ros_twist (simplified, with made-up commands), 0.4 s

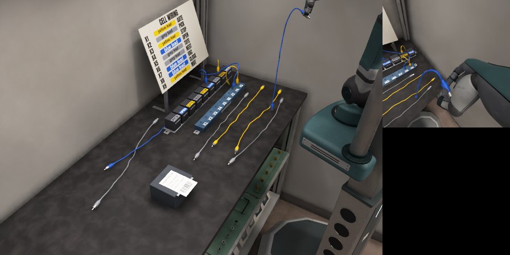R 416 -137 465, -1 37 -93, 57 -76 -31, 1, tips 18 34 106, 19 57 107, 6 45 63. Base. Camera -352 1096 1027, 59 -50 -63, -64 -77 0

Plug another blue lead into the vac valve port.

twist: {linear: {x: 0.052, y: 0.003, z: -0.035}, angular: {x: -0.01, y: -0.08, z: -0.02}}
gripper: {position: 0.000}
thumb: {thumb_x: 0.000, thumb_y: 0.000, thumb_z: 0.000}
index: {index_x: 0.000, index_y: 0.000, index_z: 0.000}
middle: {middle_x: 0.000, middle_y: 0.000, middle_z: 0.000}
cmd_vel: {linear: {x: 0.000, y: 0.000}, angular: {z: 0.000}}
